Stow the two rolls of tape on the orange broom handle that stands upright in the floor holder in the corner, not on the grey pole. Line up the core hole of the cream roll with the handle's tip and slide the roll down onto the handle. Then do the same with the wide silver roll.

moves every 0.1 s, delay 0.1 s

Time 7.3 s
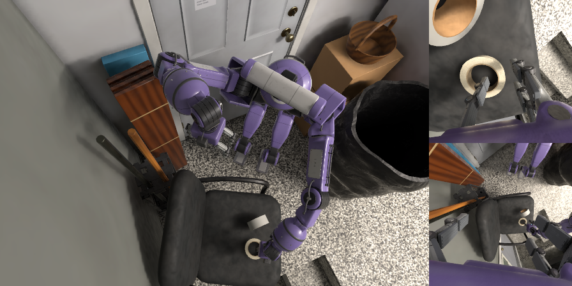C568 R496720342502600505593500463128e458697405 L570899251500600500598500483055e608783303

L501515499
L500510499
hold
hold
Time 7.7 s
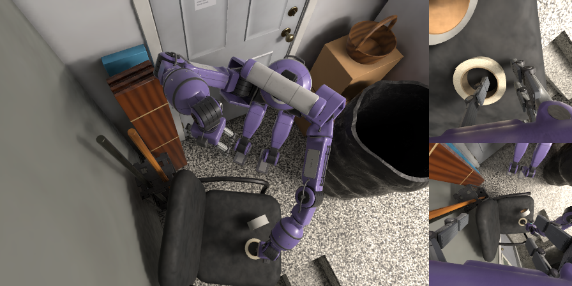C568 R496720342502600505593500463128e458697405 L570905250500600500599500483055e605790306

hold
L501500500500500500460
L500500500500500500460
L500500500500500500460
hold
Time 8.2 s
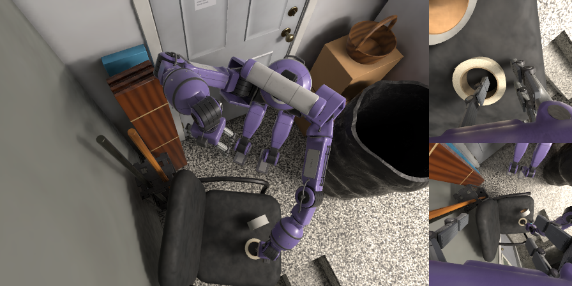C568 R496720342502600505593500463128e458697405 L570905250500600500599500483052e605791306

L500500500500500501460
L500500500500500501471
hold
hold
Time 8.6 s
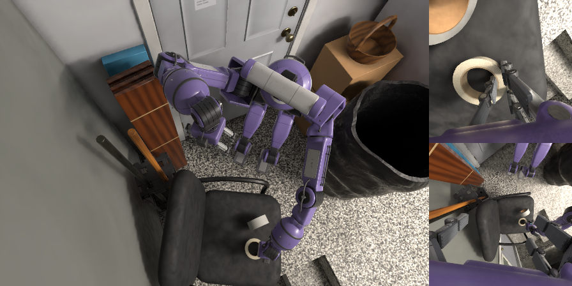C568 R496720342502600505593500463128e458697405 L570905250499600500599501483015e605791306

hold
hold
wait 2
R503502500502500498460 L501493500501499500500
R508505500505500496460 L501483501503498500500
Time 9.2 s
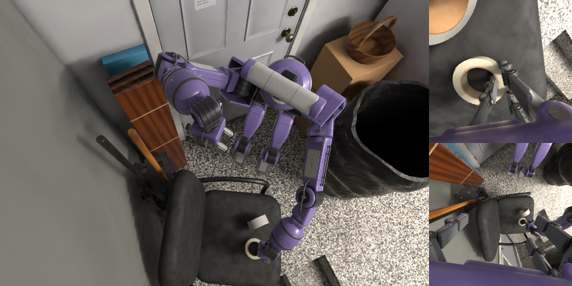C568 R496720342502600505593500463128e458697405 L570905250499600500599501483014e605790306

R515510500509500493460 L502468502506495500500
R521514500512501490500 L502457506508492500500
R525517500513501488500e499511480 L504450508510490500500e516463488
R526519501514501487460e499513480 L505449511512490501500e516465491
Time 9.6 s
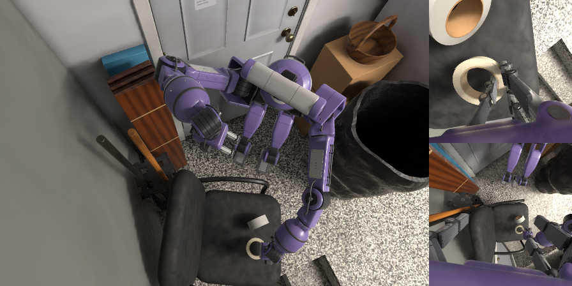C568 R502724342512598517593495463124e459698400 L571893252499600507599501490014e611780302

R526519501514501487460 L505448513514489501500
R527517501514501487471 L505448515514488501500
R526515501515501488500 L505449517514488501500
R524514501515501488500 L506450518514488501500
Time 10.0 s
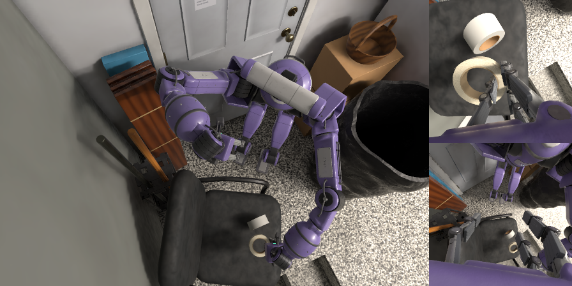C568 R514732343530588537590487459088e459703392 L573871257496597524600503507014e619766299

R523514501515501488500e502510483 L505450519514489500500e518474500
R522513501515500488500 L505449520514489500500e518475501
R521511501515500489500 L505450521514489501500e521477503
R520510501515501489500 L505451521514489501500e521479504
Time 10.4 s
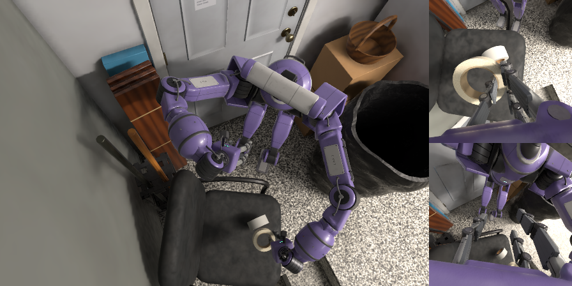C568 R524738343544571555587481455061e460708384 L575849265489591541597501524014e628754299

R520510501515501489500 L504451522514490501500e520479505
R519509501515500489500 L504450523513490501500
R518508501515500489500 L504451524513490501500
R518507500516500489500 L504451524514490501500
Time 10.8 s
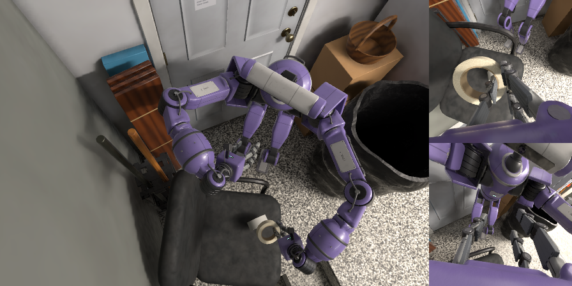C568 R533742344553548569584479450061e461715376 L577828275480581555592496539014e638745302

R516507500516500489500e504517484 L504452524514491501500e522483508
R516506499515500489500 L503451524513491501500e521482510
R516505500515500489500 L503451525513491501500e523484512
R515505500516499490500 L503452526513491501500e523487512
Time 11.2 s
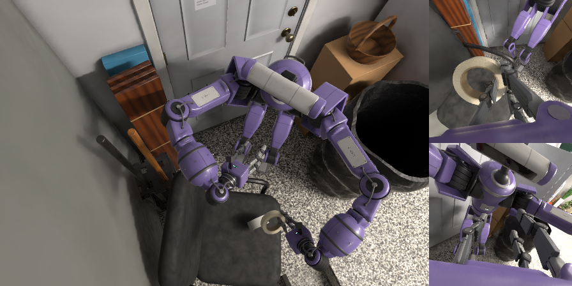C568 R540745344559522578581478445061e463722369 L579807285471570565586489551014e648737306

R514504499516499490500 L503452526513491502500e524489513
R514503498516500490500 L503452525513491502500e524488515
R514503498516500490500 L503453526513492501500
R514502498516499490500 L503452526513492501500
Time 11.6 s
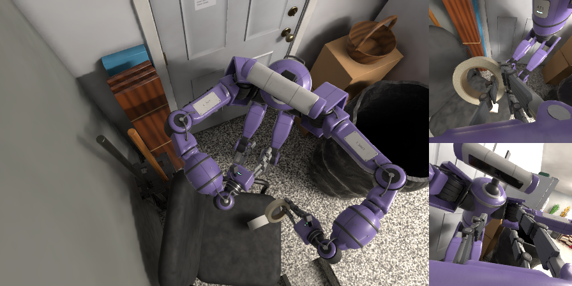C568 R547747343559493580578480441061e465732362 L580787296460557572578480559014e659731313

R513501497515499489500 L502452526513492502500
R513501497515499489500e508521488 L502452525513492502500
R513501497516499490500 L502453526513492501500
R512501496516499490500 L502453526513492501500
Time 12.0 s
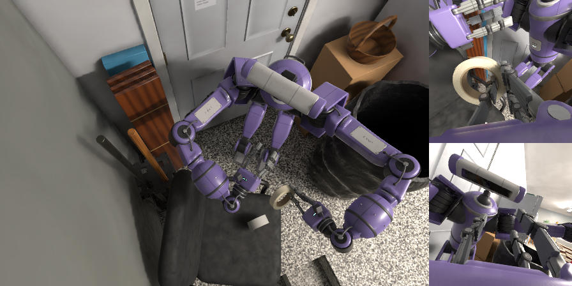C568 R553748342554465576576482438061e468742357 L581767307450543576571470564014e670728321

R512500495516499490500 L502453526512492502500
R512500494516499490500 L502453526512492502500
R512499495516499490500e507535494 L502453526513492501500
R511499494516499490500e508536495 L501453526513492501500
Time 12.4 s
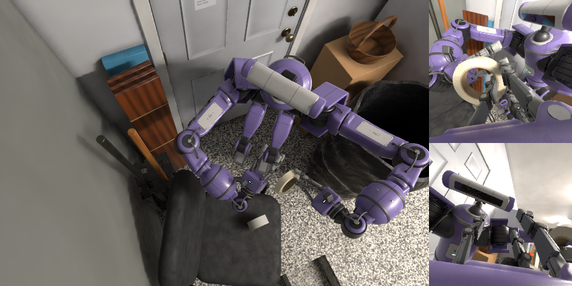C568 R558748340546440566575486435061e472753353 L582746319440528575564460566014e680727331

R511499493516498490500e509539497 L501453526512492502500
R511498493516498489500e511538498 L501454525512492502500
R512498492516499489500 L501456524512492502500
R512498491516499490500 L501460522511493501500
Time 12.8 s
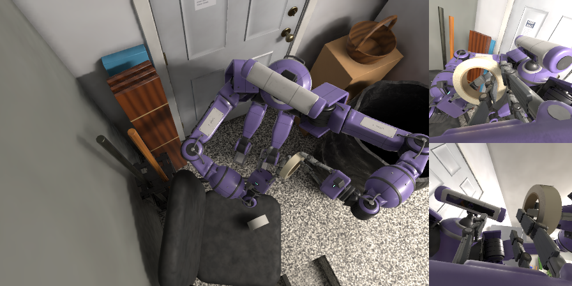C568 R563747338533420550575490435061e476770351 L582726330431514571556449565014e689729341

R512498490516499490500 L501470517509495501500
R512497490516499490500e517521495 L500481510506497502500
R511496489515498490500 L499491504
R511496490514498491500
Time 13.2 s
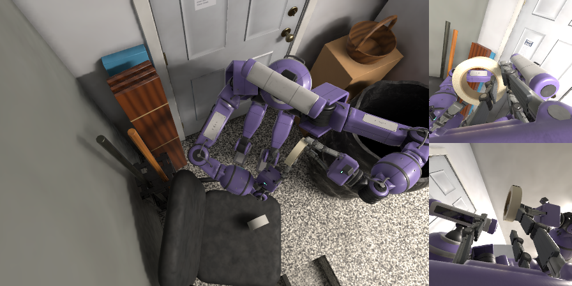C568 R568746333519406530575494434061e483781349 L582713338425504566551441562014e693731347

R508497492510499493500
R505497495506500496500
R502498498503500499500
R501500500
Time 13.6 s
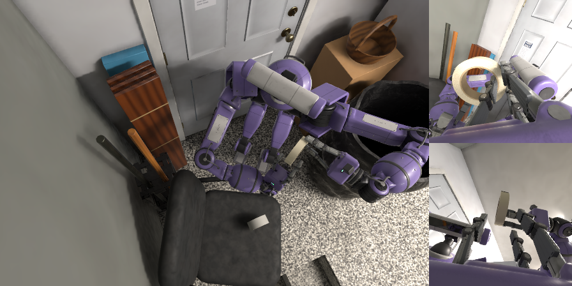C568 R572744330508401515575496435061e489787348 L582712338425503566552441562014e693731348

hold
R500500500500500500500
R500499500 L501499500
R501496501e501516509 L501496500e500495501
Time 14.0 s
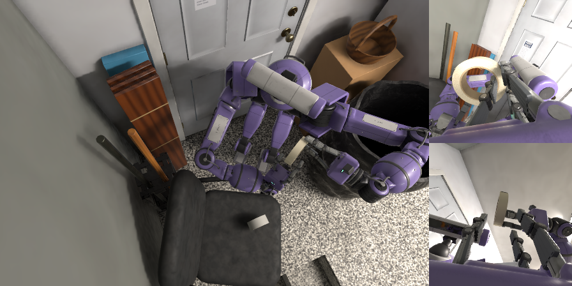C568 R572744330508401514576497435061e489787348 L582712338425503566552441562014e693731348

R501489501e503532521 L500489501e500487502
R500483501e507534528 L500483502e500478503
R499478501e511527528 L500477502e500474503
R500473500e515521527 L500472501e499474502
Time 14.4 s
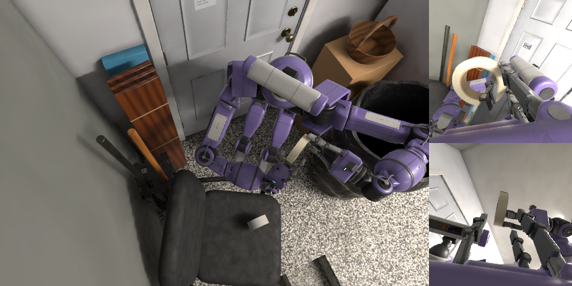C568 R572738330508401515576496435061e491797356 L582706338425503566552441562014e693726348

R500474500e516512522 L500473500e499475501
R500478500500500500500e514503518 L500477501e499476502
R500480500e513499516 L500480501e500477503
R500480500e513496515 L501479500499500501500e500477502
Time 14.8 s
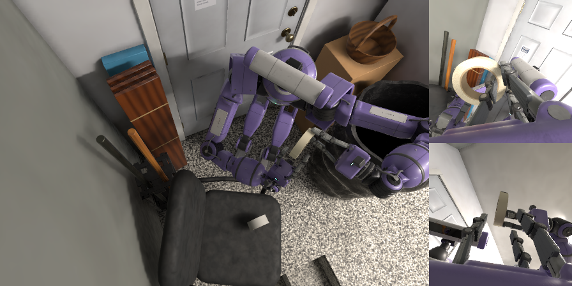C568 R572727330508401515576496435061e497803365 L582695339425504566552441562014e693715349

R500479501e515495515 L501478500e500477502
R500479501500500500500e516494515 L500479501e500477502
R500480500e516492515 L500480501e500478501
R500481500e518492516 L500480500e500478501
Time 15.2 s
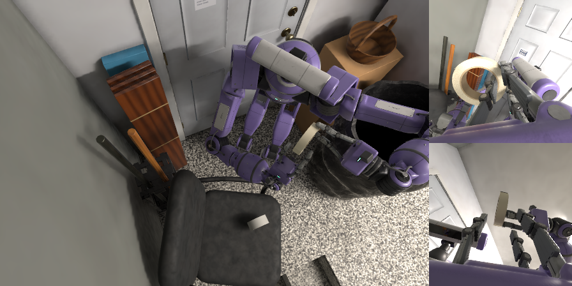C568 R572718331508401515576496435061e503800372 L583686339425504566552442563014e693705350

R500482499e521493518 L500481499e500479501
R500484499e523493520 L499485498e500481500
R500491498e524494521 L499491498501500499500e500484499
R499498498501500500500e522502518 L499497497e500493498
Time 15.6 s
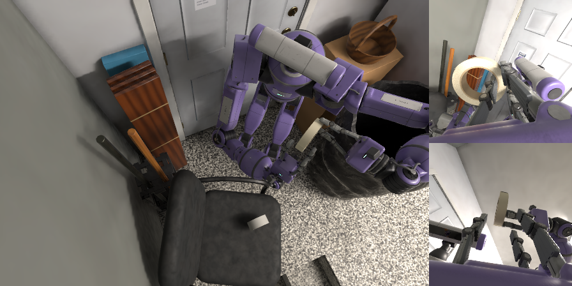C568 R572710330508401515576496435061e512797379 L582678339425504566552442563014e693696350

R499502498e513506510 L499501497e500500499
Le500503499
hold
hold
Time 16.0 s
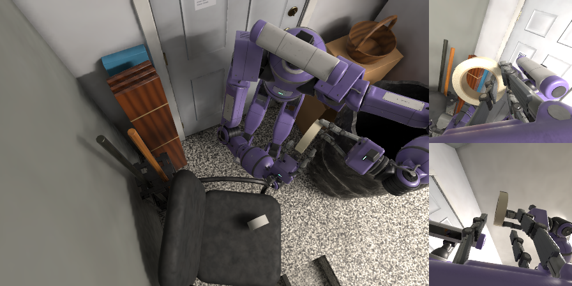C568 R572711330508401514576497435061e518798384 L582679338425504566552441562014e692694349

R500495502
R500492502
R500486502
R501481502500500499500
